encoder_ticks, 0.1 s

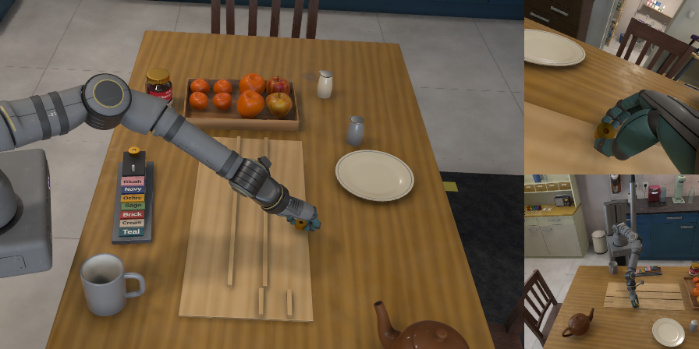R joints -25 85 -53 62 -74 -27 158, 698 -5 26, 19 33 -93, 86 -50 0, 20, tips 13 22 104, 20 54 105, 5 55 105. Torso joints 562. Base. Camera 292 -963 1027, 23 73 -64, 96 -26 5
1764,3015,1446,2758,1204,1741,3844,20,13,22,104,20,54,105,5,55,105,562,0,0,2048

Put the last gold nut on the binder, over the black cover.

1738,2978,1416,2802,1192,1708,3851,5,14,35,101,19,48,104,5,49,103,564,0,0,2048
